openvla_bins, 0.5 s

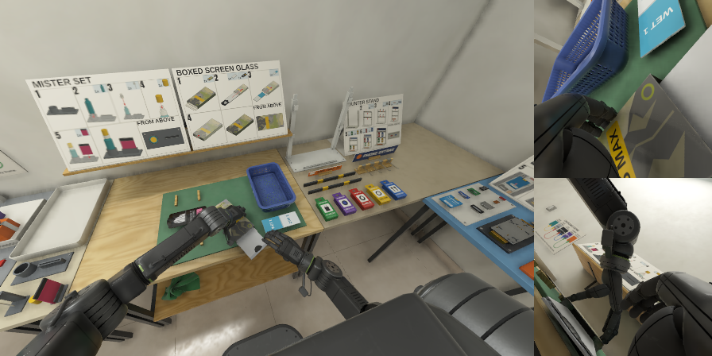R 16 240 635, -63 -1 78, -55 -70 -45, 69, tips 13 -2 104, 18 79 105, 3 80 105, -11 80 102, -23 81 89. L -131 182 721, -22 56 80, -63 55 -55, 81, tips 12 14 102, 18 -92 103, 3 -92 104, -11 -93 101, -23 -85 87. Base. Camera 662, 0 -71 -71

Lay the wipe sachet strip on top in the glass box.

148 106 126 95 142 64 215 128 129 128 128 128 128 128 128 128 128 128 128 128 128 128 128 128 128 128 128 128 248 129 129 128 128 128 128 128 128 128 128 128 128 128 128 128 128 128 128
